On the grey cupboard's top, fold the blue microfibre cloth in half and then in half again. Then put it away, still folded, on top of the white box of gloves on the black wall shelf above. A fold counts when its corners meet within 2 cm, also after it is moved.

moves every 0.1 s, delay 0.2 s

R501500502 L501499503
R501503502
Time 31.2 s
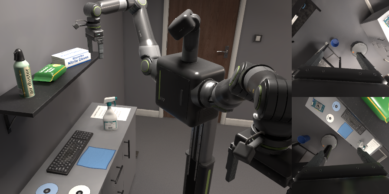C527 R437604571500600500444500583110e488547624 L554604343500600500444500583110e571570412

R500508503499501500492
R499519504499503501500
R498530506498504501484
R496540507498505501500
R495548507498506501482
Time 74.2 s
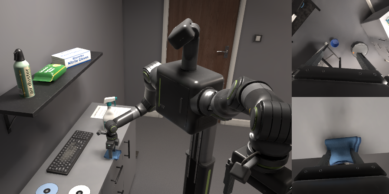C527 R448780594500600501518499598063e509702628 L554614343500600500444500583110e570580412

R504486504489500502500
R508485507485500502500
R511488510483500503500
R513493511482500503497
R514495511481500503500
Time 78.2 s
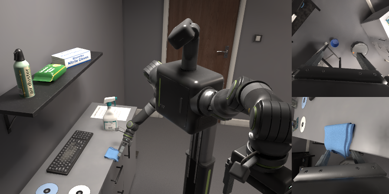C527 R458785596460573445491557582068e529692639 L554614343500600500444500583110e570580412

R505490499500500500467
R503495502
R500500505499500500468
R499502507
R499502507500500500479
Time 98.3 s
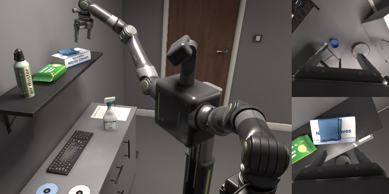C527 R406603642483598511555500584090e475592636 L554633344500600500444500583110e571599412

hold
hold
hold
R501499501
hold
hold
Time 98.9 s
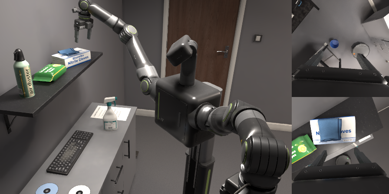C527 R406603642483598511555500584090e475592636 L554633344500600500444500583110e571599412

hold
hold
hold
hold
hold
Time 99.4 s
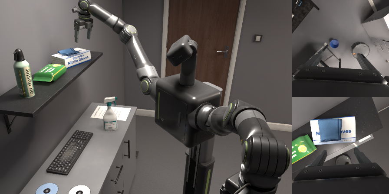C527 R405603642483598511555500584090e475591636 L554633344500600500444500583110e571599412

hold
hold
hold
hold
hold
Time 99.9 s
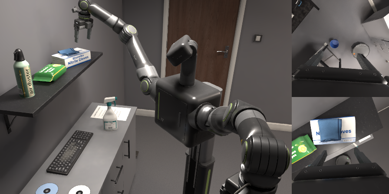C527 R405603642483598511555500584090e475591636 L554633344500600500444500583110e571599412

done
